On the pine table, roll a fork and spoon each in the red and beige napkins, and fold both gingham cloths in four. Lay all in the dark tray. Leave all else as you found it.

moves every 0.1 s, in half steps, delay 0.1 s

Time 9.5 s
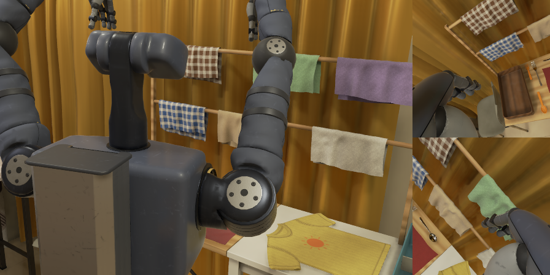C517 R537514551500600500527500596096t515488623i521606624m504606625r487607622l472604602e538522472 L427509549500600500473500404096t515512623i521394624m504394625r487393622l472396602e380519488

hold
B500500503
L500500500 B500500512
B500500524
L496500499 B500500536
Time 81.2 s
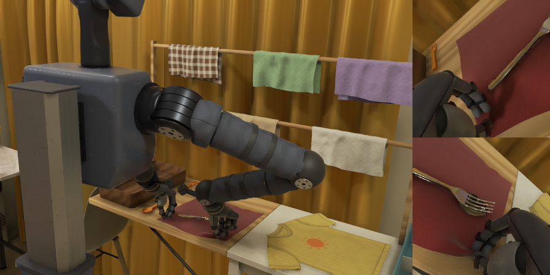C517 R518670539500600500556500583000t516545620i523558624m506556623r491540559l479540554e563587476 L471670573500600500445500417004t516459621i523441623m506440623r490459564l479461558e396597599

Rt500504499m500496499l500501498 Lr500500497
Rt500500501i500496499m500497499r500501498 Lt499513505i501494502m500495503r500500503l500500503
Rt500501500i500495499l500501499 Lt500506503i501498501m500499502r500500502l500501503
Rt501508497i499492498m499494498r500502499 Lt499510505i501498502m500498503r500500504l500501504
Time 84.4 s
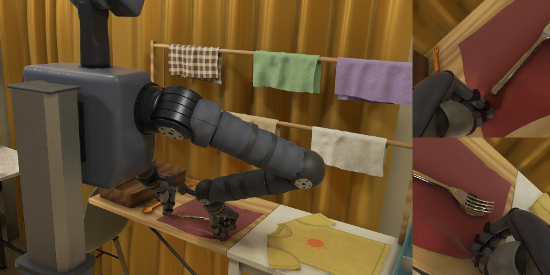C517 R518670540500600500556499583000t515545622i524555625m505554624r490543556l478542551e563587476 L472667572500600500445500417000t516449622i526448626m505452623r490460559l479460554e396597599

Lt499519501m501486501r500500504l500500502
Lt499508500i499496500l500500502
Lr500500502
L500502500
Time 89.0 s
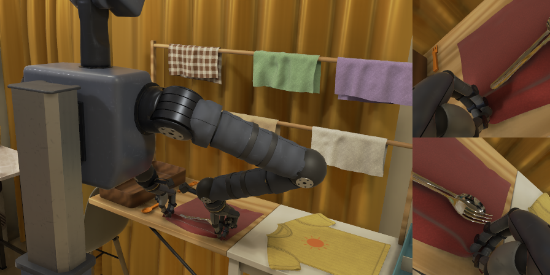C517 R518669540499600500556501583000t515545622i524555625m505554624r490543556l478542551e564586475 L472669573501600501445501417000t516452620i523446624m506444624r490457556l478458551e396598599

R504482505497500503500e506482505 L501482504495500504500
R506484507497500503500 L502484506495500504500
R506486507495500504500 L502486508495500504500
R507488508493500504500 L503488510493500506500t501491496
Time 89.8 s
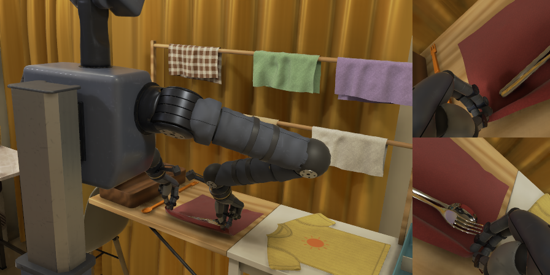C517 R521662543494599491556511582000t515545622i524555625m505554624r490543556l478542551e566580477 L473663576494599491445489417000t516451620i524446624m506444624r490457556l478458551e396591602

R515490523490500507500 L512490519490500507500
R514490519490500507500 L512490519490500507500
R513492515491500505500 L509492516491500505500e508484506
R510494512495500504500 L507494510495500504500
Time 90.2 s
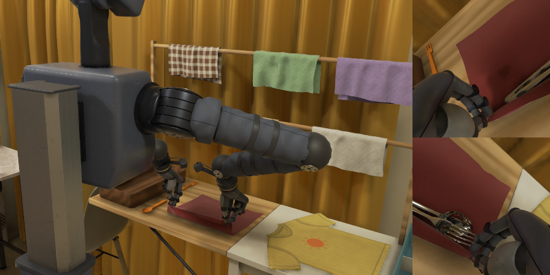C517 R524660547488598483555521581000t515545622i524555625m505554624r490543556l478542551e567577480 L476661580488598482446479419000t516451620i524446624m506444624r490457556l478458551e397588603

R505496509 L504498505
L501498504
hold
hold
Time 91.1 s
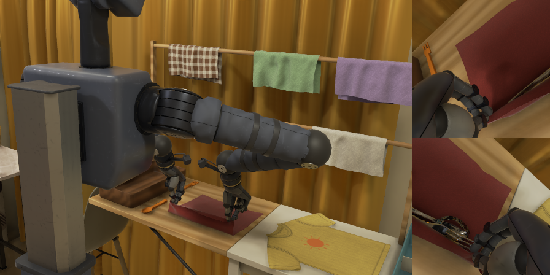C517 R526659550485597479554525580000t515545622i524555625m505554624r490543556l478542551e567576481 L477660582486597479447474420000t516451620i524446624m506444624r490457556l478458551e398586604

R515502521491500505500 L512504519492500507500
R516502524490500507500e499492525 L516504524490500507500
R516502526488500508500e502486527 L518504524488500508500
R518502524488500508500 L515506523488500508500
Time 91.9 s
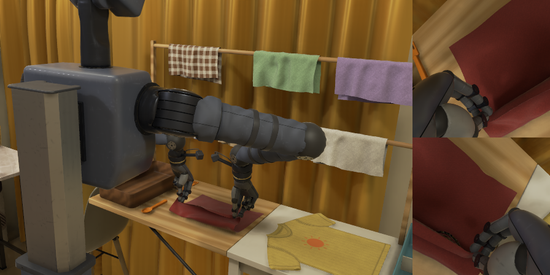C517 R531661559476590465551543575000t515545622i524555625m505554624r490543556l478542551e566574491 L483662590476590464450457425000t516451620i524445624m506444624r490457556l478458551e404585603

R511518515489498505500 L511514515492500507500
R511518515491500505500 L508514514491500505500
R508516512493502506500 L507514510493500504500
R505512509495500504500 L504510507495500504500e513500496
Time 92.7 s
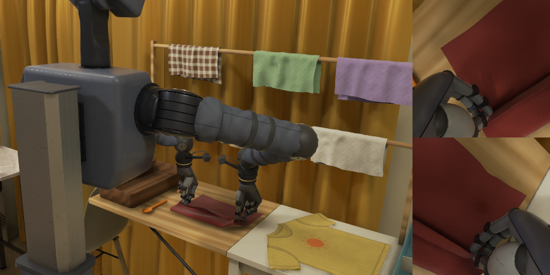C517 R534666563470585456547553570000t515545622i524555625m505554624r490543556l478542551e564577498 L485666594470585456453447430000t516451620i524445624m506444624r490457556l478458551e411587601

hold
hold
hold
hold
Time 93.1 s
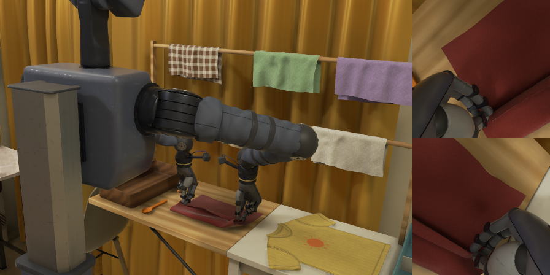C517 R534666563470585456547553570000t515545622i524555625m505554624r490543556l478542551e564577498 L485666594470585456453447429000t516451620i524445624m506444624r490457556l478458551e411587601

hold
hold
hold
hold
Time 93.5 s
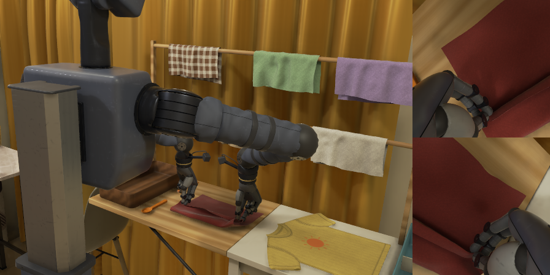C517 R534666563470585456547553570000t515545622i524555625m505554624r490543556l478542551e564577498 L485666594470585456453447429000t516451620i524445624m506444624r490457556l478458551e410587601

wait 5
R502502501 L501502502
R504504505 L504502505
R504504505 L504502507
R504502505 L504502507
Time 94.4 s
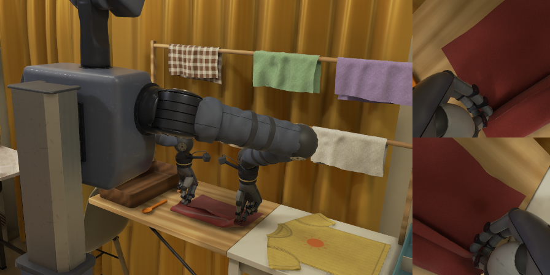C517 R535666564470585456547553570000t515545622i524555625m505554624r490543556l478542551e564577499 L486667595470585456453447429000t516451620i524445624m506444624r490457556l478458551e411587601

hold
hold
hold
Ri498491497m500492496
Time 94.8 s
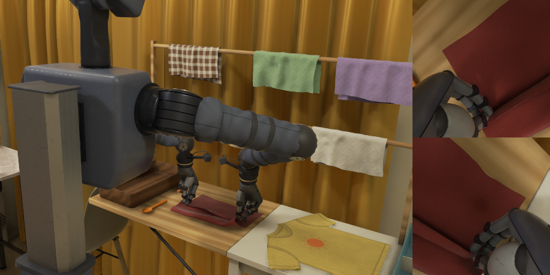C517 R535667564470585456547553570000t515545622i524555625m505554624r490543556l478542551e563577499 L486667596470585456453447429000t516451620i524445624m506444624r490457556l478458551e411587600

Rt501506497i499495498m500497497r500499502l500499501 Lt501498499i499503499m500503498r500501502l500501501
Rt500493501i499503500m501505500r500499504l501498505 Lt500511503i500495501m501496500r500501503l501501503
Rt500484503i500509501m501511501r500498508 Lt499520504i500490501m501491501r500502508l501503506
Rt499482503i500510500m501511501r500499505l501498507 Lt499521504m501491501r500501505l501502507
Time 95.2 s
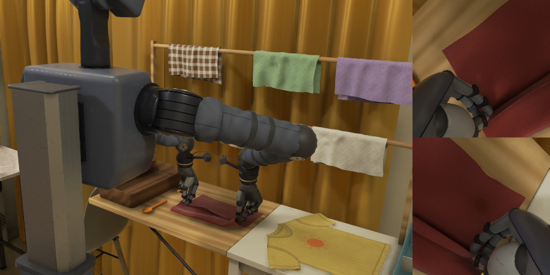C517 R535667564470585456547553570000t516544621i524556625m506555624r490542558l478541553e563577499 L486667596470585456453447429000t516452621i524444625m506443624r490458557l478459552e411587600

Rt500487502 Lt499514502
Rt500495500i500503500m500502500r500500502l500499502 Lt500505500m500498500r500500502
Rr500500502l500500501 Lt500501500i500499500l500500502
Rr500500502 Lr500500502l500500501
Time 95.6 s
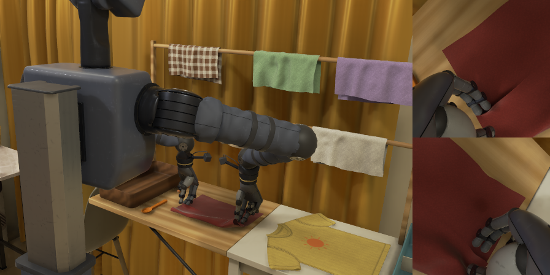C517 R535667564470585456547553570023t515528624i524566625m507566625r490541564l479538559e563577499 L486667596470585456453447429022t515472624i524435625m507435625r490459563l479461559e411587600

Lr500500502
Rr500499501
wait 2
R501496502 L501498502
R504492505502500499500 L502494506
R505488509 L503488510501500498500
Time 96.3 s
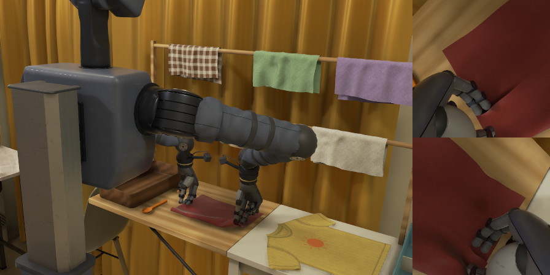C517 R535666564470585456547553570022t515528624i524566625m506565625r490540566l479539559e563577499 L486667596470585456453447429022t515472624i524435625m507435625r490459566l478461560e411587600

R507484508503500497500 L502486512503500497500
R507482510505500496500 L500484515505500496500
R507480508505500496500 L500480515505500496500
R504480507505500496500 L499480511505500496500
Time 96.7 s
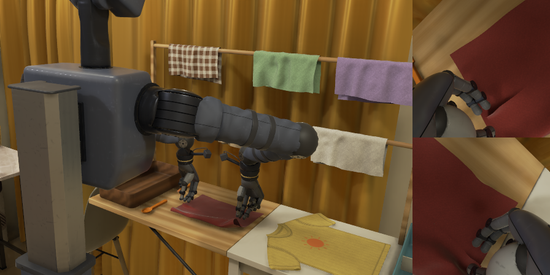C517 R537663566472587459548550572022t515528624i524566625m506565625r490540566l479539559e564576499 L487664599472586458452450428022t515472624i524435625m507435625r490459566l478461560e410586601

R502482506505500496500t500495500i500505500m500505500 L495482510505500496500t500504500i500496500m500496500
R497486503505500496500t500491500i500509500m500509500 L486482510507504496500
R490488501507500496500i500508500 L480480508509508495500
R483488499510500493500e503492495 L469480509510514493500
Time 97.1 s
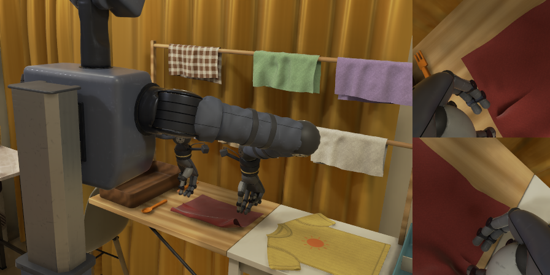C517 R537660568474589462550546574030t515524624i524570625m507569625r490540566l479539559e565574498 L486660601474589463450455426028t515474624i524432625m507432625r490459566l478461560e407583603

R475488499512500492500e503492495 L462478512512520490500
R468488499512500492500 L453478512511524488500
R464490498512500492500 L449478511513528488500
R463490501514500492500 L447480512512530486500
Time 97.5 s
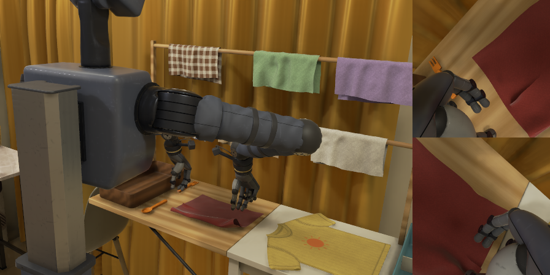C517 R532657568480593470552536577040t515519624i524574625m507574625r490540566l479539559e565573496 L478655604477594474437465431030t515476624i524431625m507431625r490459566l478461560e395579607

R461492501514500492500 L448482509512530486500e422478505
R462494499512500492500 L452484508511526486500
R462498499512500490500 L458486506509524487500
R463500501514500490500 L461490501507522488500
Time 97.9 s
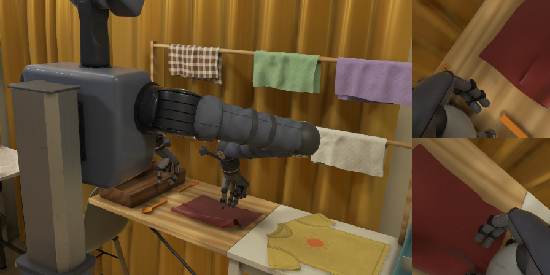C517 R524655568486597480554525580040t515519624i524574625m507574625r490540566l479539559e565575497 L467651607483598488420479444030t515476624i524431625m507431625r490459566l478461560e378575608

R461502501514500492500 L462492499507522488500
R457506503514500492500 L461494497507522488500
R455508503514500490500e483524528 L461494497505522488500
R455508503512500490500e484522530 L466494498503520489500
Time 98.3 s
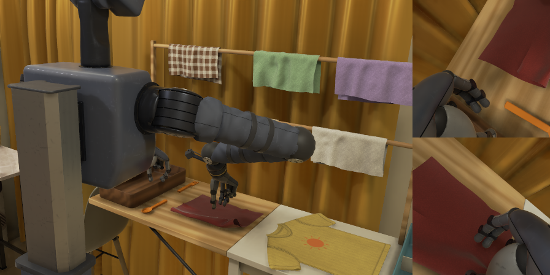C517 R516656569493599491556512582040t515519624i524574625m507574625r490540566l479539559e562580500 L458649607491600496410490458030t515476624i524431625m507431625r490459566l478461560e364574605

R461508501510500493500e483522526 L470494499503516489500
R471506502509500495500 L476496497502512491500
R482504501507500496500 L486498496501508496500
L496498499501504498500
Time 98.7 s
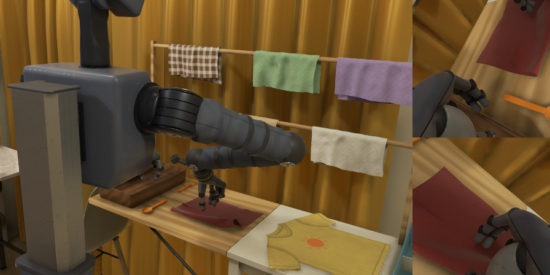C517 R508657570499600499556501583040t515519624i524574625m507574625r490540566l479539559e558585506 L452648607499600499405499470030t515476624i524431625m507431625r490459566l478461560e354572602

R498500501
L500500500
hold
R500500500
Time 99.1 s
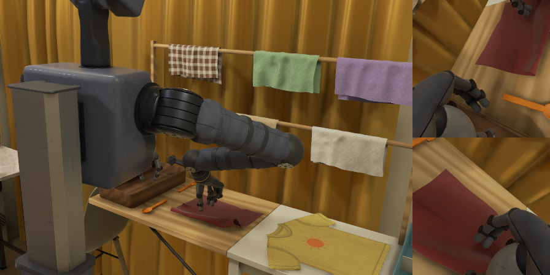C517 R506658570500600500556500583040t515519624i524574625m507574625r490540566l479539559e558586507 L451648607500600500404500472030t515476624i524431625m507431625r490459566l478461560e353571601

R499504498
R499512498
R501518498
R501524498502500499500
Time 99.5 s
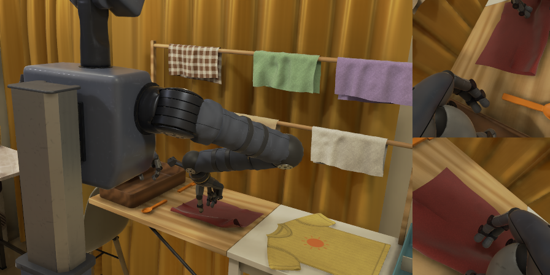C517 R506660570500600500556500583040t515519624i524574625m507574625r490540566l479539559e557586507 L451648607500600500404500472030t515476624i524431625m507431625r490459566l478461560e353571601

R499528498
R499530498501500498500
R499528498501500498500
R499526498502500499500
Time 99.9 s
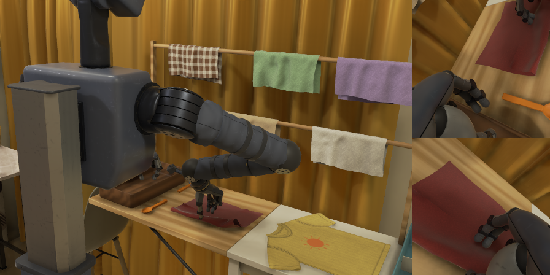C517 R506666570501600501556498583040t515519624i524574625m507574625r490540566l479539559e556590506 L451648607500600500404500472030t515476624i524431625m507431625r490459566l478461560e353571601

R501520498
R499512498
R500506500
Re499496504
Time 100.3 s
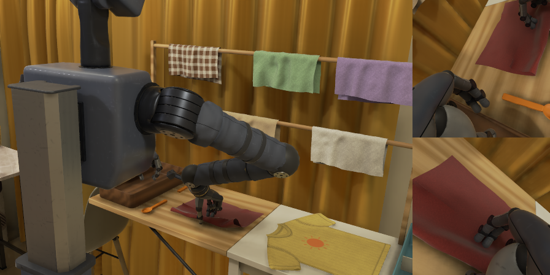C517 R507669570501600502556498583040t515519624i524574625m507574625r490540566l479539559e555592506 L451648607500600500404500472030t515476624i524431625m507431625r490459566l478461560e353571601

hold
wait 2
Rt500501500i500499500
Rt500507499i500496499m500497499r500500499l500501499
Rt500503500i500496500m500497500r500500501l500501500
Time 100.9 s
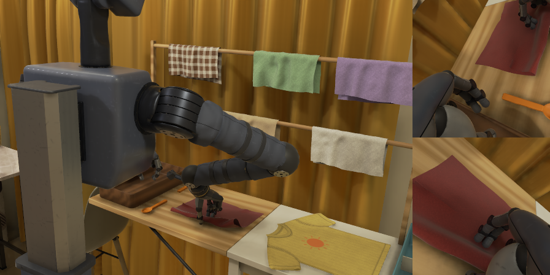C517 R507670570501600502556498583040t515519624i524574625m507574625r490540566l479539559e555592506 L451648607500600500404500472030t515476624i524431625m507431625r490459566l478461560e353571601

Rt500504500i500498500m500498500r500501500
Rt501510498i499495499m500495499r500501498l501500498
Rt500501500i500499500m500499500r499500500l501500500
Rt500508499i500495499m500496499r500500499l500500499
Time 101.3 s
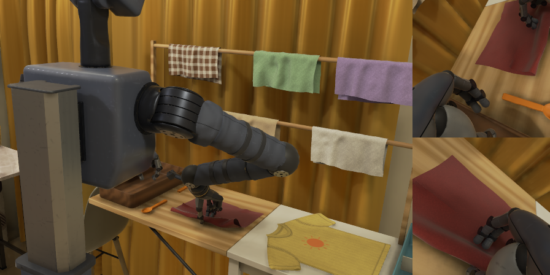C517 R507670570501600502556498583030t516525624i524570625m506571625r490541565l479540559e555592506 L451648607500600500404500472030t515476624i524431625m507431625r490459566l478461560e353571601

Rt501512497i499493499m499493498r500500497l500500498
Rt501517496i499490498m499491498r500500497
Rt501514496i499492498m500492498r500500497
Rt500509498i500493499m500494499r500500497l501501498
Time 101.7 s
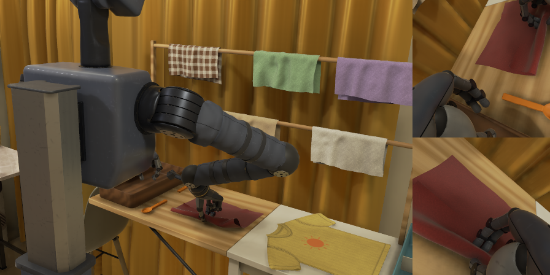C517 R507670570501600502556498583010t516538621i523562624m506563623r490541562l479540557e555592506 L451648607500600500404500472030t515476624i524431625m507431625r490459566l478461560e353571601

Rt500507498m500495499l501501498
Rt501508497i499493498m500495499r500500497l501501498
Rt501510497i499492498m500494499r500501497l500500498
Ri499492498l500500498
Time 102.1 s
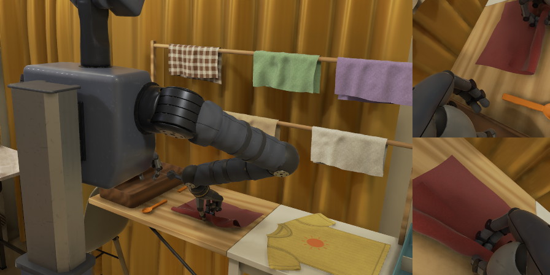C517 R507670570501600502556498583005t516540621i523560624m506560623r490541560l479540554e555592506 L451648607500600500404500472030t515476624i524431625m507431625r490459566l478461560e353571601

Rt501511496i499492498m500494498r500501498l500500498
Rt501510496i499492498m500494498r500501498l500501498
Rt501510496m499494498
Ri499492498r499501499
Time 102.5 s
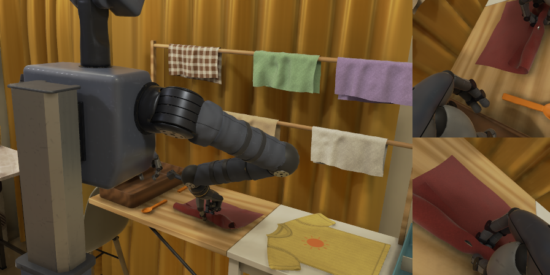C517 R507670570501600502556498583001t516542621i523558624m506558623r490542557l479541552e555592506 L451648607500600500404500472030t515476624i524431625m507431625r490459566l478461560e353571601

Rt501511496i499491497m499493498r499501499
Rt501512496
hold
Rm500493497
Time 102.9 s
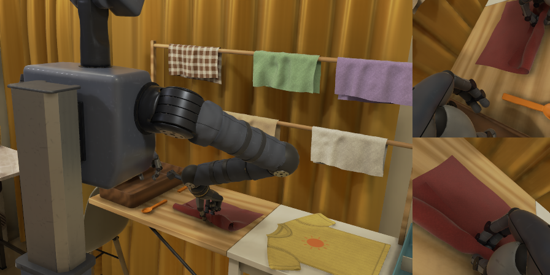C517 R507670570501600502556498583000t516542621i523557624m505557624r490543556l478542551e555592506 L451648607500600500404500472030t515476624i524431625m507431625r490459566l478461560e353571601

Rt501513495i498491497m500492497
R500500500
R500496500
R500494500498500501500
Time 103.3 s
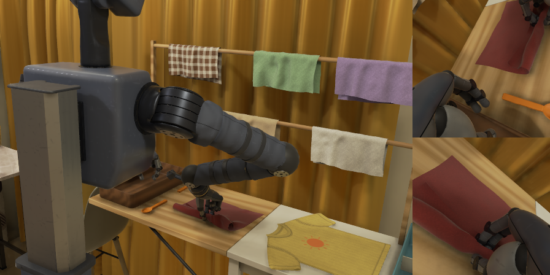C517 R506669570501600502556498583000t517542622i523557625m506557624r490543556l478542551e555592506 L451648607500600500404500472030t515476624i524431625m507431625r490459566l478461560e353571601

R501490502495500504500t501514495
R501486502495500504500i499491497m500492496
R501482502493500504500
R502482499492500507500i499490497m500491496
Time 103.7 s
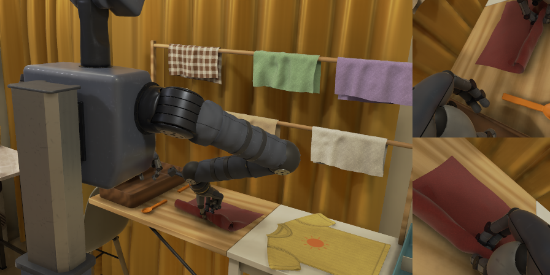C517 R506668570499600499556501583000t517542622i523557625m506557625r490543556l478542551e556590507 L451648607500600500404500472030t515476624i524431625m507431625r490459566l478461560e353571601

R502484501492500507500t500515494
R502486501491500505500
R501486502490500507500
R501488504486498510500i498490496
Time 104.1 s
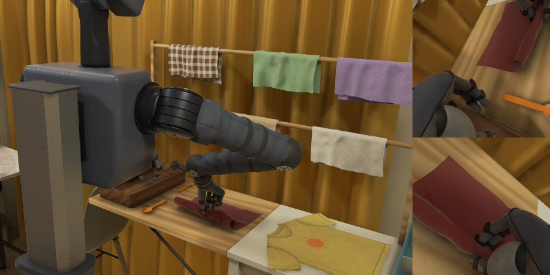C517 R507664570495600493556509582000t517541623i524556625m507557625r490543556l478542551e557587507 L451648607500600500404500472030t515476624i524431625m507431625r490459566l478461560e353571601

R503488503483500512500
R504486505481500512500m499490495e504476513
R504488505481500512500e503476516
R502490506481500512500
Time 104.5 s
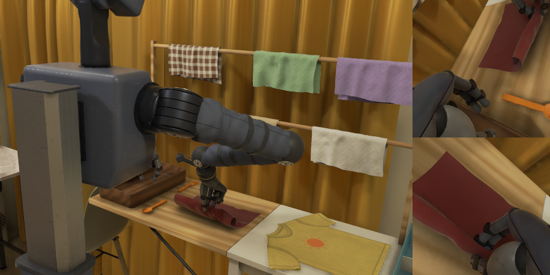C517 R507661570486597480554524581000t516541623i524555625m507556625r490543556l478542551e558583508 L451648607500600500404500472030t515476624i524431625m507431625r490459566l478461560e353571601

R501490504483500512500m499491496
R503490503486500510500
R502494501490500507500
R500496500493500504500t501517493
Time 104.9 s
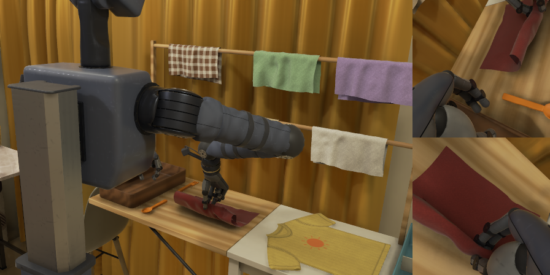C517 R507659571478592468551539576000t516541623i524554625m507556625r490543556l478542551e558580510 L451648607500600500404500472030t515476624i524431625m507431625r490459566l478461560e353571601

R500498500
hold
hold
hold
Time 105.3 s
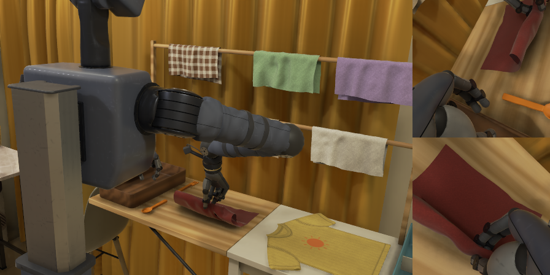C517 R507659571476591465551542575000t516541623i524554625m507556625r490543556l478542551e558580511 L451648607500600500404500472030t515476624i524431625m507431625r490459566l478461560e353571601

hold
hold
Rm499490495
hold
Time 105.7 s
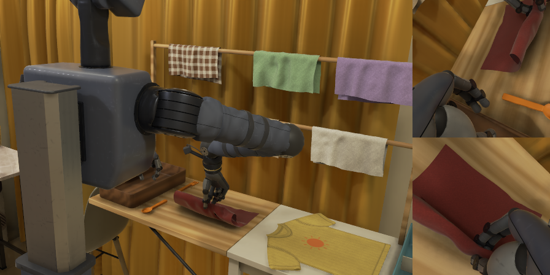C517 R507659570476591465551542575000t516541623i524554625m507556625r490543556l478542551e558580511 L451648607500600500404500472030t515476624i524431625m507431625r490459566l478461560e353571601

hold
hold
hold
hold
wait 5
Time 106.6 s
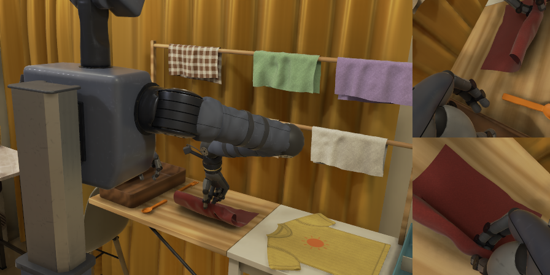C517 R507659570476591465551542575000t516541623i524554625m507556625r490543556l478542551e558580511 L451648607500600500404500472030t515476624i524431625m507431625r490459566l478461560e353571601

hold
hold
hold
hold
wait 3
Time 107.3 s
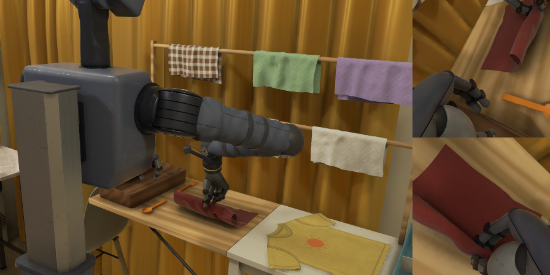C517 R507659570476591465551542575000t516541623i524554625m507556625r490543556l478542551e558580511 L451648607500600500404500472030t515476624i524431625m507431625r490459566l478461560e353571601

hold
hold
hold
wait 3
R503500503497500503500
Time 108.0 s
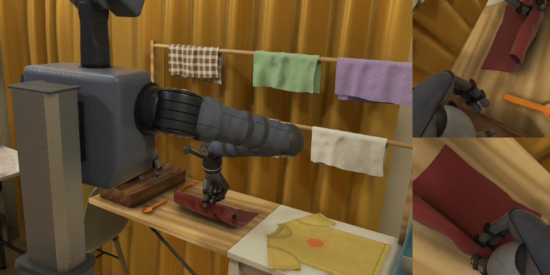C517 R507659570476591465551542575000t516541623i524554625m507556625r490543556l478542551e558580511 L451648607500600500404500472030t515476624i524431625m507431625r490459566l478461560e353571601

R504502505491500505500
R505504509484500509500
R508506512479500515500
R510506514477500515500
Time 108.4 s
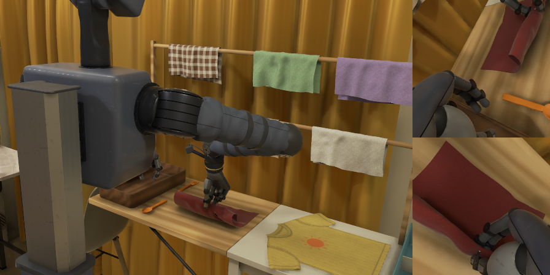C517 R508659571472587459549549572000t516541623i524554625m507556625r490543556l478542551e557580512 L451648607500600500404500472030t515476624i524431625m507431625r490459566l478461560e353571601

R510506514477500515500
R508506514479500515500
R508508512481500514500
R507510510485500511500
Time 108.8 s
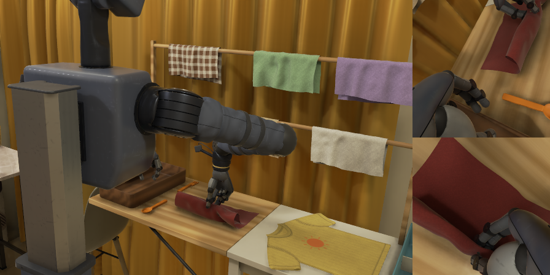C517 R510661574463575445542566562000t516541623i524554625m507556625r490543556l478542551e554582517 L451648607500600500404500472030t515476624i524431625m507431625r490459566l478461560e353571601

R507512510486500508500
R507516510488500508500
R505518511490500507500
R505516511490500507500
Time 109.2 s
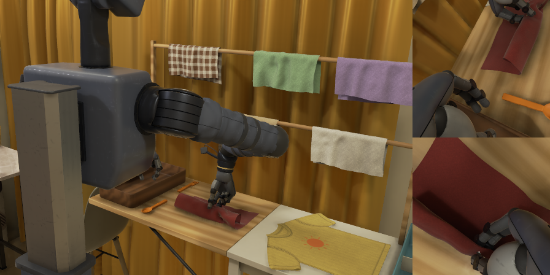C517 R511663576457565437536576554000t516541623i524554625m507556625r490543556l478542551e550584522 L451648607500600500404500472030t515476624i524431625m507431625r490459566l478461560e353571601

R507514508491500505500
R506512505495500504500
R503508503497500503500
hold
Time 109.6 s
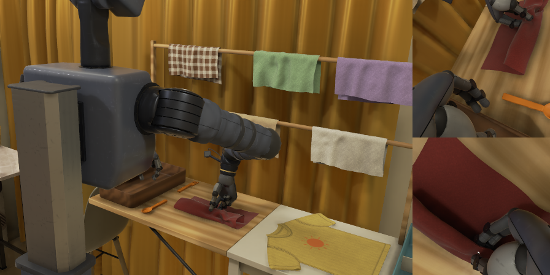C517 R512666578454558433532581549000t516541623i524554625m507556625r490543556l478542551e545587526 L451648607500600500404500472030t515476624i524431625m507431625r490459566l478461560e353571601

R500500500
hold
hold
hold
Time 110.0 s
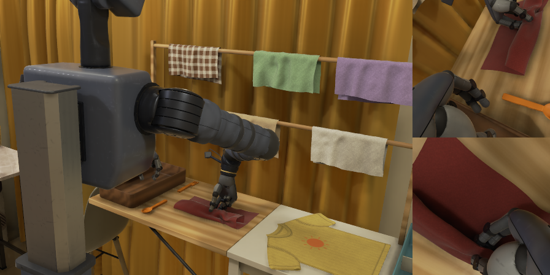C517 R512667578454558433532582548000t516541623i524554625m507556625r490543556l478542551e545588526 L451648607500600500404500472030t515476624i524431625m507431625r490459566l478461560e353571601

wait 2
Rt501515494m499491496
R499498498t501507497i499498499m499497498r500499502l500499501
R499496498t500493501i500507501m500506500r500498506l500499503
R499494498t499486502i500512501m499511501r500498509l500499505e503490503
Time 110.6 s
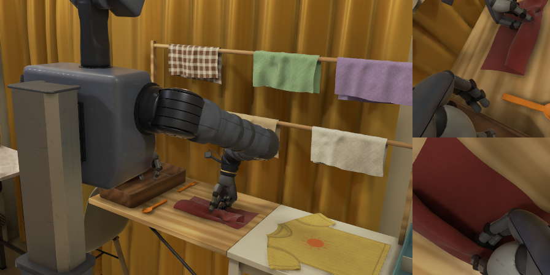C517 R512666578454558433532582548000t516541623i524554625m507556625r490542556l478541551e545588526 L451648607500600500404500472030t515476624i524431625m507431625r490459566l478461560e353571601

R499492496t499483502i500513501m500512501l501499505
R497494497t499489501i500508500l501499503
R498496499t500496500i500504499m500503499r500500502l500500502
R499498498i500501500l500500502
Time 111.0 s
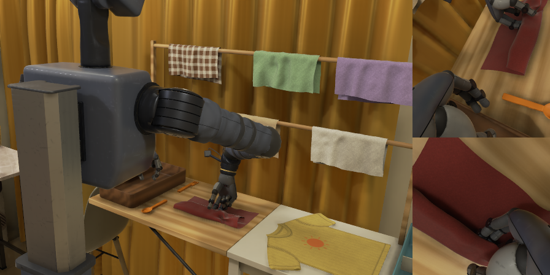C517 R512665577454558433532582548026t515526624i524568626m506567625r490540565l478540557e546586526 L451648607500600500404500472030t515476624i524431625m507431625r490459566l478461560e353571601

Ri500499500m500501500
R500500500
Rl501500501
hold
